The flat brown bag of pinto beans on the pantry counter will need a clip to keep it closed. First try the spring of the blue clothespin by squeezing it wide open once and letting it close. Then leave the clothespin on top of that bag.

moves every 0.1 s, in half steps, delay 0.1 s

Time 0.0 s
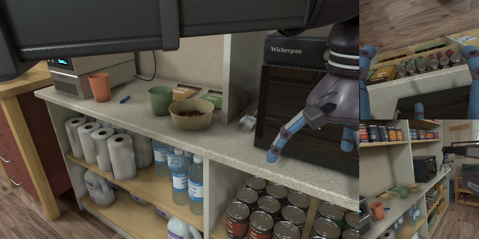C527 R561563331500600500484500599142t500418647i571541647m429541647e537502325

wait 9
R497500503
R486500518500496500500t500506500i495497500m505497500
R471500536500492500500t500512500i490494500m510494500
R452500563500486500500t500511500i490494500m510494500
R436500582500482500500t500509499i491495499m509495499
R424500597500478500500t500506500i491495500m509495500
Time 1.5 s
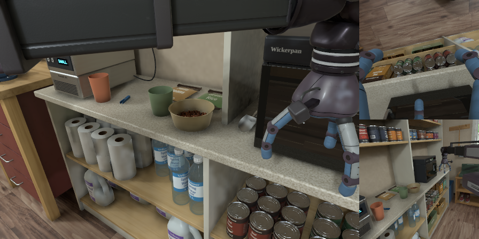C527 R557563337500600500479500598124t500430647i560535647m440535647e533502329

R418500607500478500500t500505500i490495500m510495500
R414500612500478500500t500506500i490494500m510494500
R411500613500478500500t500507500i490494500m510494500
R410500615502478501500t500508500i490494500m510494500
R411500613502478501500t500508500i490494499m510494499
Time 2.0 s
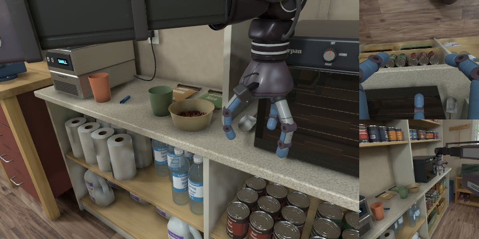C527 R540563358500600499465501594095t500440647i546527647m454527647e519502347

R411500613502478501500t500508500i490494495m510494495
R411500613500478500500t500508500i490494491m510494491
R411500613500476500500t500509500i489494487m511494487
R410500615500476500500t500510496i491495490m509495490
R411500613501478503500t500512492i497498495m503498495
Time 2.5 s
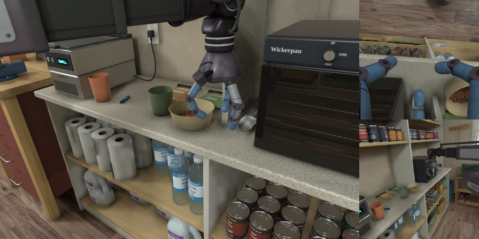C527 R521563383501600499449501586057t500455646i528516634m472516634e500502369

R411500613501478503500t500512488i498499498m502499498
R413500614502478501500t500511490
R413500614502478501500t500510498i492495497m508495497
R412500616502478501500t500496504i499500500m501500500
R410500615500478500500t500498500
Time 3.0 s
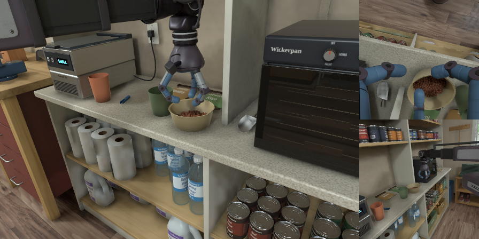C527 R506563404500600500438500578039t500471636i523513631m477513631e489502384

R410500615500478500500t500500495
R411500613500478500500t500504496i496497498m504497498
R411500613502478501500t500509496i488492493m512492493
R411500613501478503500t500499500i500499500m500499500
R411500613501478503500t500499500i505503503m495503503
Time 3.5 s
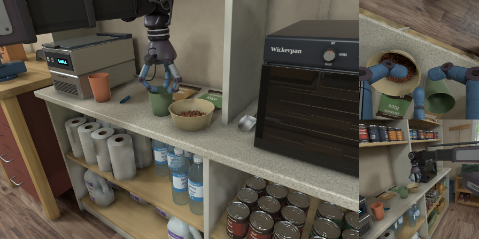C527 R488563427501600500427501568029t500473632i518510629m482510629e475502405

R411500613500478500500
R413500614500478500500
R413500614502478501500
R413500614502478501500
R411500613502478501500
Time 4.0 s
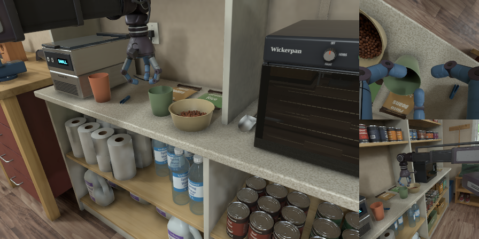C527 R469563452500600500417500555042t500470633i525514633m475514633e459502429

R410500615500476500500
R410500615500476500500
R410500615499478502500
R412500612501478503500
R420500602502478501500
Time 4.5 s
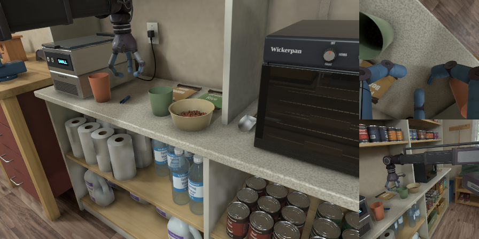C527 R452563475500600499409500541042t500470633i525514633m475514633e444502451

R431500589502478501500
R448500568500480500500
R462500549500484500500
R477500527
R489500513
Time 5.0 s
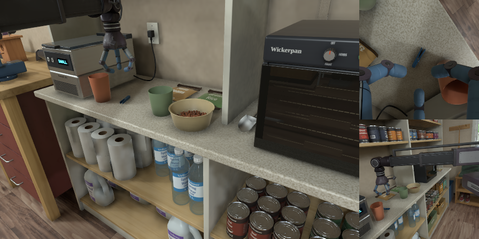C527 R441563489500600500404500529042t500470633i525514633m475514633e435502464

hold
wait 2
R500504500
R500514500e502514501
R500530500e502530501
R500548500e502544501
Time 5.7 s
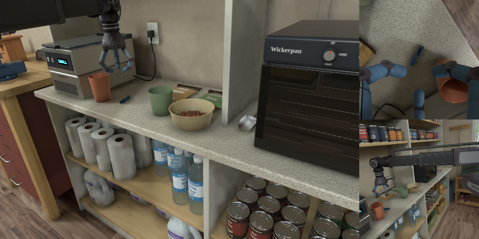C527 R441564489500600500404500529042t500470633i525514633m475514633e435504465

R500564500e502556501
R500572500e502560501
R500574500e502562501
R500572500e502562501
R500574500e502562501
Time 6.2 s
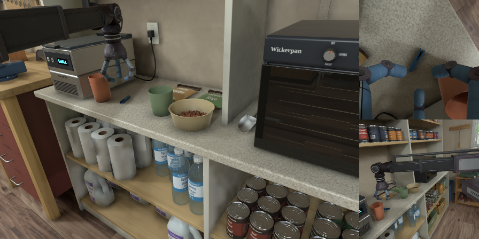C527 R441574489500600500404500529042t500470633i525514633m475514633e435513465

R500574500e502562501
R500574500e502562501
R500570500e502562501
R500560500e502560501
R500542500e502542501
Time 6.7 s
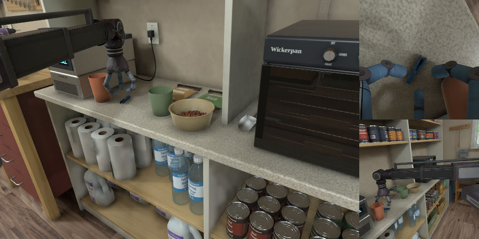C527 R441588489500600500404500529042t500470633i525514633m475514633e435528465

hold
hold
R501500498
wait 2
R494500498500498500500
R491500496
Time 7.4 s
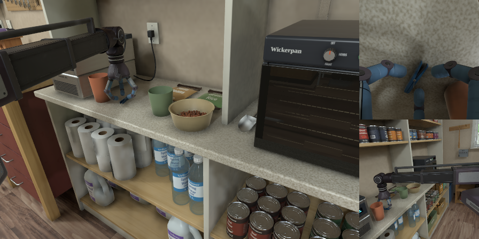C527 R441592489500600500404500529042t500470633i525514633m475514633e435531465

R489500496
hold
hold
hold
hold
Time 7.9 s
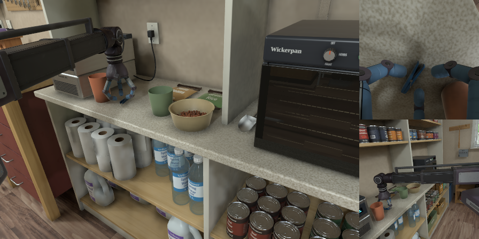C527 R439592489500600500404500528042t500470633i525514633m475514633e434531464

hold
R500502500
hold
R500504500
R500506500
R500508500
R500510500
R500510500
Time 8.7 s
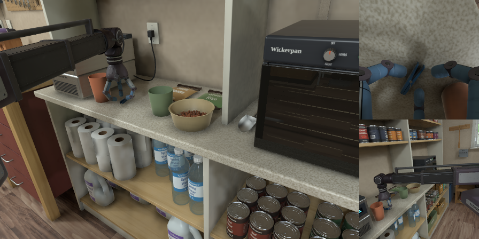C527 R439593489500600500404500528042t500470633i525514633m475514633e434532464

R500512500
R500512500
R500514500
R500514500
R500512500
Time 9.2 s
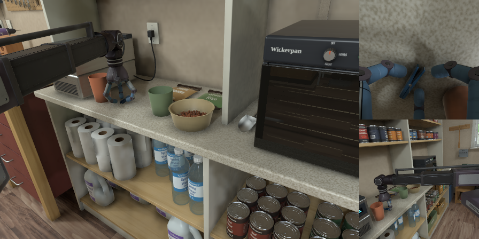C527 R439595489500600500404500528042t500470633i525514633m475514633e434534464

R500512500
R500512500
R500512500
R500498500e500498500
hold
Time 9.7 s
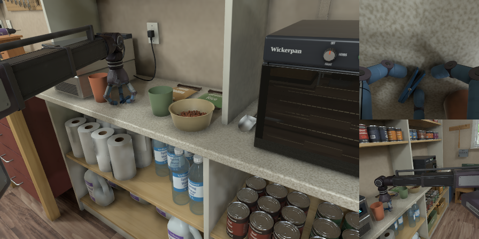C527 R439598489500600500404500528042t500471632i525514631m475514632e434536464

Ri501500502
Ri501501502m499501502
Rm499501501
Rt500505500i497499500m503498500
Rt500506500i495497500m505497500
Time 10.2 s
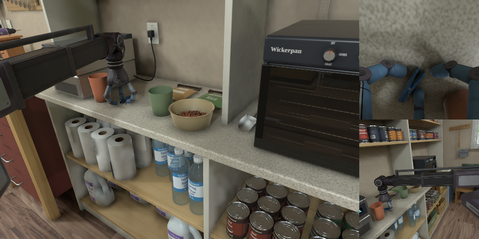C527 R439597489500600500404500528043t500471633i525515633m475515633e434536464

hold
Rt500504500i496497500m505497500
Ri495497500m505497500
Rt500503500m505497500
Rt500503500i495498500m505497500
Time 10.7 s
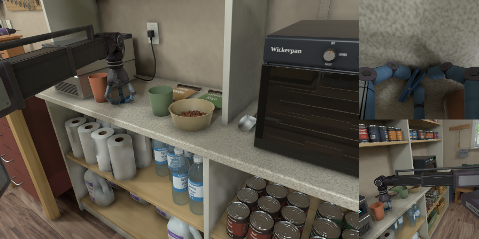C527 R439597489500600500404500528028t500478633i520511633m481511633e434536464

Rt500504500i495497500m505497500
Rt500504500i495497500m505497500
Rt500499500i495497500m505497500
Ri495497499m500500499
Rt500499499i495497499
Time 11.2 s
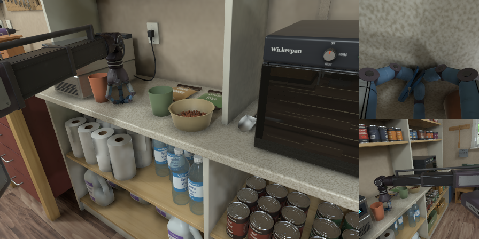C527 R439597489500600500404500528016t500480633i513508633m488507633e434536464

Ri495497499
Ri495497500
Rt500505498i496497497m505497498
Rt500511494i491494491m511493492
Rt500515491i486490485m517490487
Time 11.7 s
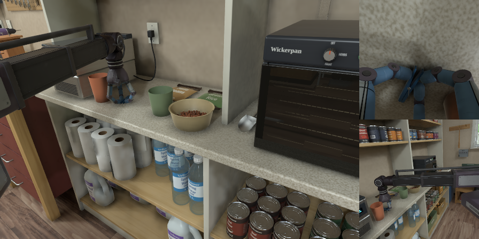C527 R439597489500600500404500528014t500479633i508506633m487508632e434536464

Rt500514492
Rt500512493i487491488m513492489
Rt500513493i486491488m513491490
Rt500509496i490493493m508494494
hold
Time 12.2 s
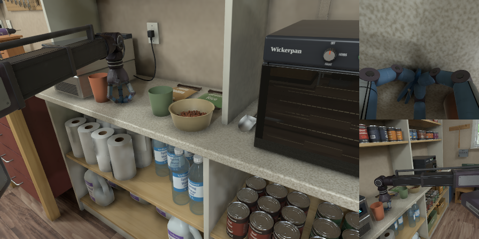C527 R439597489500600500404500528004t500484632i505504630m493505630e434536464

Ri491493492
hold
Rt500508495i491494492
Rt500504498i496497497m504497497
Rt500499500i499500500m501500500
Ri501500500m499500500
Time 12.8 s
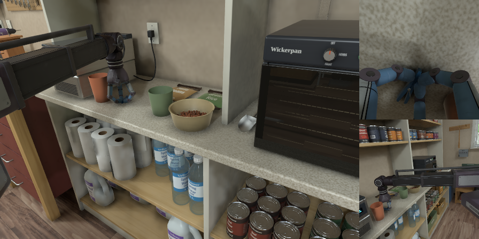C527 R439597489500600500404500528005t500484632i505504631m493505630e434536464

Rt500499499i501500499m499500499
Rt500500499i502500499m498500499
Rt500499499i502500499m497500500
Rt500500499i502499500
Ri502499500m498500500
